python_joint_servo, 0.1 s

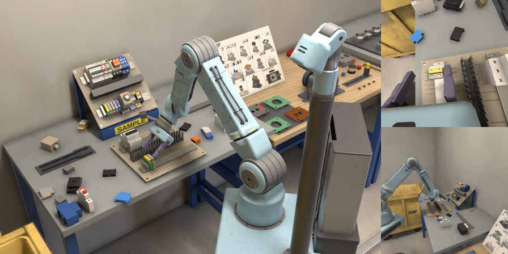R joints 37 38 -8 117 54 72 9, 492 -203 95, 54 57 -61, 73 -68 1, 62. Torso joints 529. Base. Camera 62 1122 1089, 16 -82 -55, -98 -17 -3
arm.servo_j([0.652, 0.664, -0.145, 2.034, 0.942, 1.252, 0.160])
arm.gripper.move(0.062)
torso.move(0.529)
base.move(0.000, 0.000, 0.000)

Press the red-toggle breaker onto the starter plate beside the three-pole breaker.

arm.servo_j([0.460, 0.597, -0.205, 2.022, 0.955, 1.096, 0.382])
